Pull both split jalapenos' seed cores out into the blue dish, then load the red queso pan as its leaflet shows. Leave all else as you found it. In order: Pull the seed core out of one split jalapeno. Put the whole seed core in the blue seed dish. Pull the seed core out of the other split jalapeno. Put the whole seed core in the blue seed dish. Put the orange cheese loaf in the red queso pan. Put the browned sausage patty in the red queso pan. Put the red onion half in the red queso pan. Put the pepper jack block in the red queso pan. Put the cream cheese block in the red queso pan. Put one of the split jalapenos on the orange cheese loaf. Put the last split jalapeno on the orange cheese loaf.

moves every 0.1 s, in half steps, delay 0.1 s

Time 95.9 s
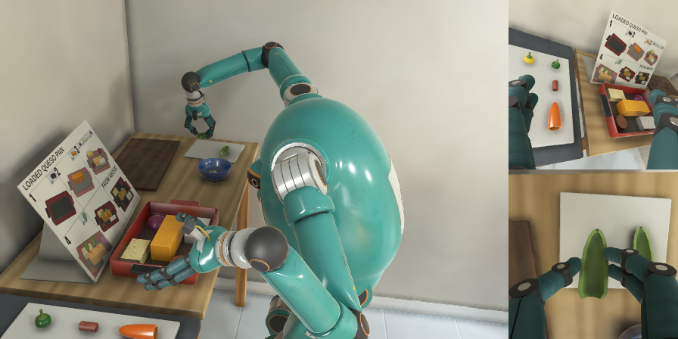C527 R459686683513594531598493482025t500479645i512520646m488522646e517612687 L466645444420537548532458585126t500575645i512426647m488426647e554683433

R492482393498526499500
R492482393498526499500
R493484394500526500500e438496468
R493486394500526500500e436494463
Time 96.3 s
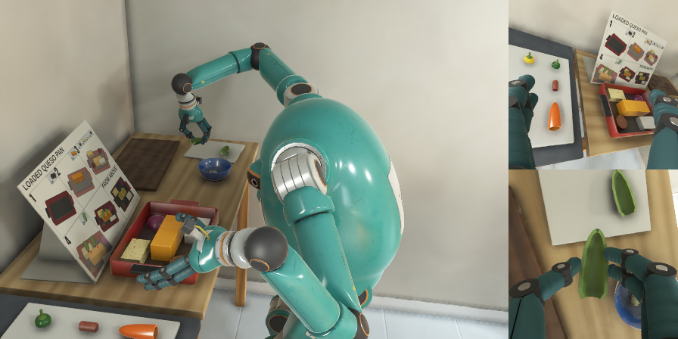C527 R457682659519594528593492463025t500479645i512520646m488522646e505612682 L466645444420537548532458585126t500575645i512426647m488426647e554683433

R492486393498526499500e439496462
R492488393498526499500e437500457
R493488394500526500500
R494490392500526500500
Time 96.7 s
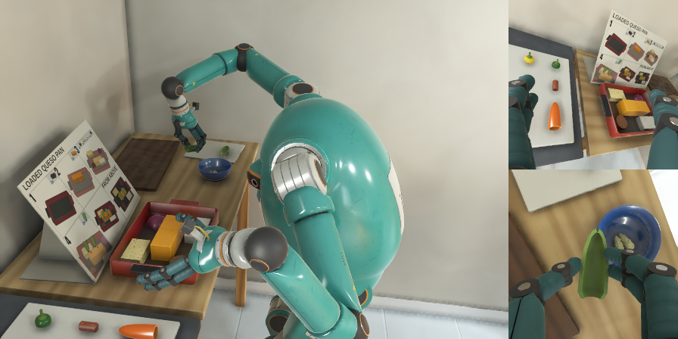C527 R455679636524594524584492447025t500479645i512520646m488522646e491611672 L466645444420537548532458585126t500575645i512426647m488426647e554683434

R493494394498526499500
R492492393497526501500
R492492393499528502500
R492494393500526500500e449498432
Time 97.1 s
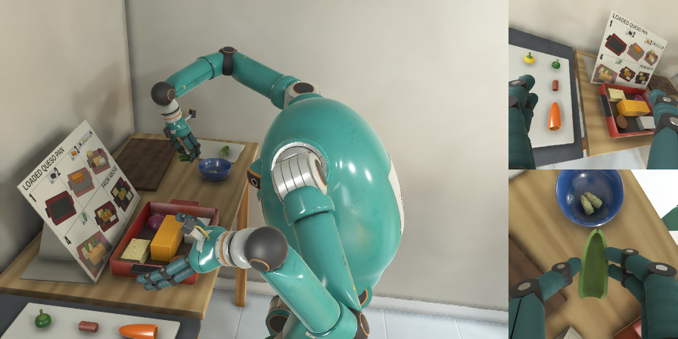C527 R454677613528594519572492431025t500479645i512520646m488522646e479612660 L466645444420537548532458585126t500575645i512426647m488426647e554683434

R492498393498526499500e452498426
R493498391498526499500
R493498394499526502500
R493500394499526502500
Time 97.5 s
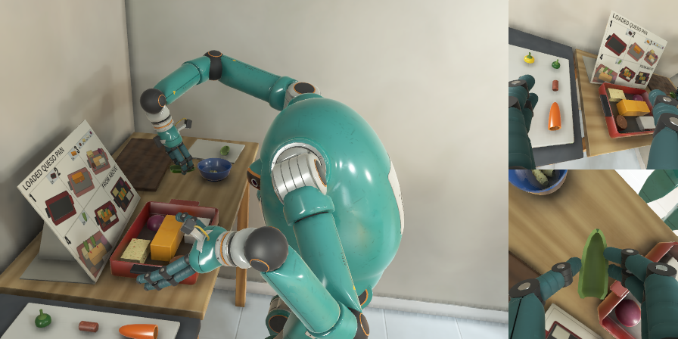C527 R452677589532594513558492419025t500479645i512520646m488522646e470612643 L466645444420537548532458585126t500575645i512426647m488426647e554683433

R493502394500526500500
R494504392498526499500
R493506391497526501500
R492506393499526502500
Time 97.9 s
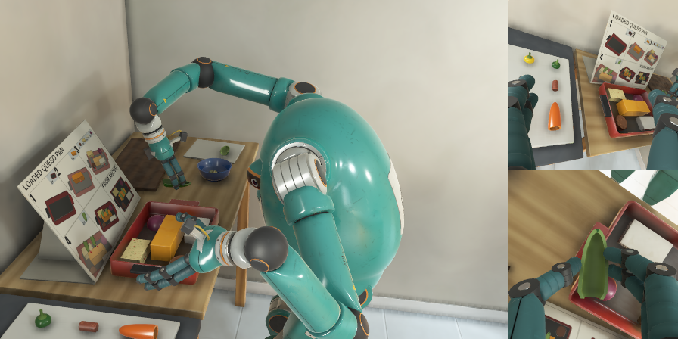C527 R451677566534594507541492409025t500479645i512520646m488522646e464614626 L466645444420537548532458585126t500575645i512426647m488426647e554683433

R493506394499526502500
R493508394499526502500
R494510396500524500500
R493510402498524499500
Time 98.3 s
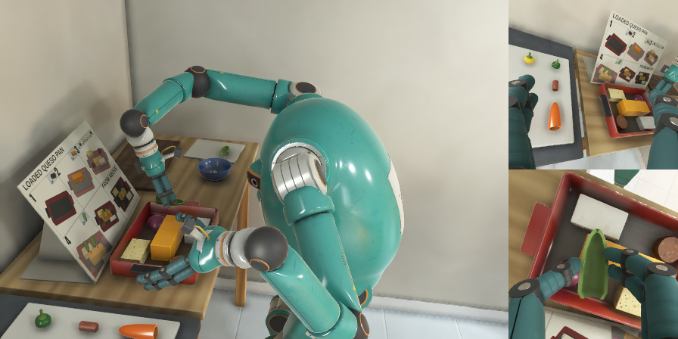C527 R449679543534594501522493403025t500479645i512520646m488522646e462616606 L466645444420537548532458585126t500575645i512426647m488426647e554683433

R494510419497520501500
R496506442499514502500
R498504465499508502500
hold
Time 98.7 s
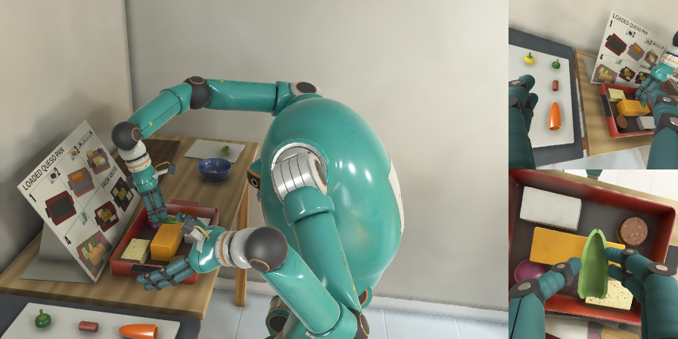C527 R448680527534594496510492401025t500479645i512520646m488522646e464618594 L466645444420537548532458585126t500575645i512426647m488426647e554683433

hold
hold
R500500500
R501502498500502500500
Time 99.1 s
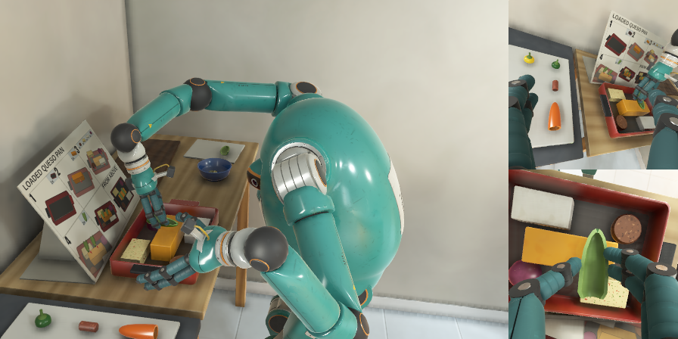C527 R448681526534594495509492401025t500479645i512520646m488522646e464618594 L466645445420537548532458585126t500575645i512426647m488426647e554683434

R505508498500508500500
R507518499500512500500
R504530500500510500500
R503540499500506500500
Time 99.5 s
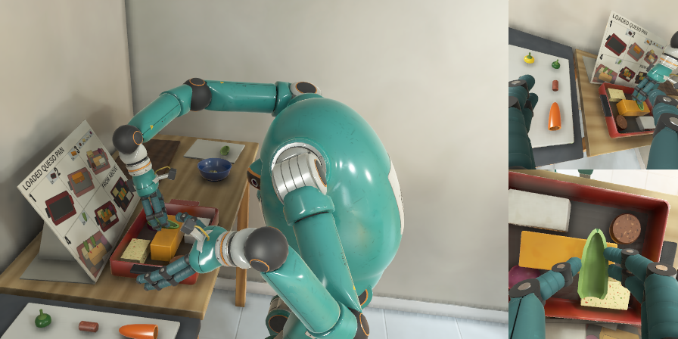C527 R449683526533594493503492400025t500479645i512520646m488522646e464620595 L466645444420537548532458585126t500575645i512426647m488426647e554683434

R503536499
R500522500
R500510500
R500504500
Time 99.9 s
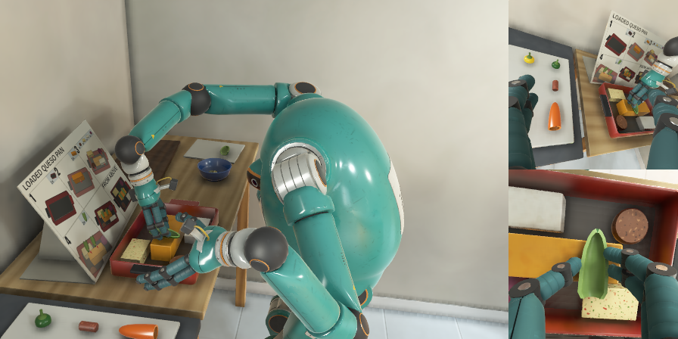C527 R449689526533594493501492400025t500479645i512520646m488522646e463623595 L466645444420537548532458585126t500575645i512426647m488426647e554683433

hold
hold
Rt500502499i500499500m500497499
Rt500500501i500500501m500499500
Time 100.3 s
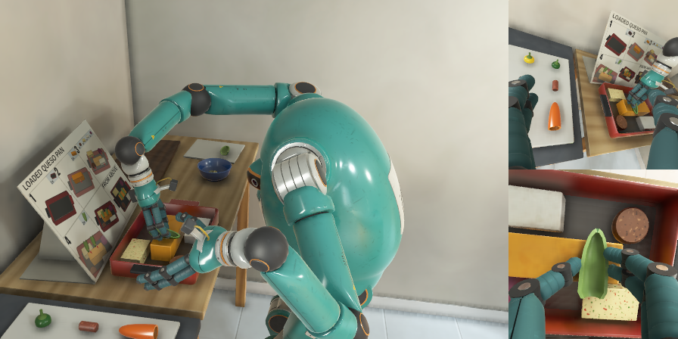C527 R449690525533594493501492400025t500479645i512520645m488522646e463623595 L466645444420537548532458585126t500575645i512426647m488426647e554683434

Rt500498500i500502500m500502500
Rt500497500i500503500m500503500
Rt500496500i500505500m500504500
Rt500493500i500508500m500507500
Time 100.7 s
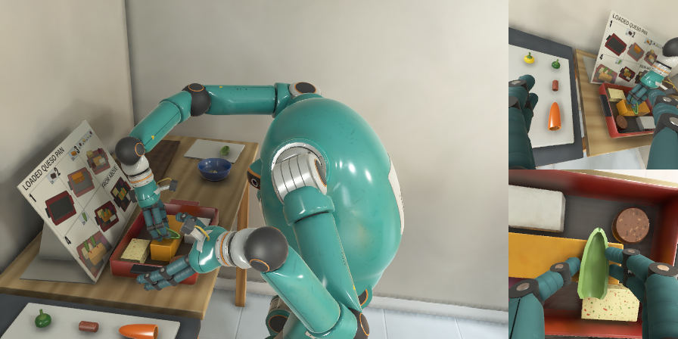C527 R449690526533594493501492400031t500475645i512522646m488525647e463623595 L466645444420537548532458585126t500575645i512426647m488426647e554683434

Rt500493500i500508501
hold
hold
hold
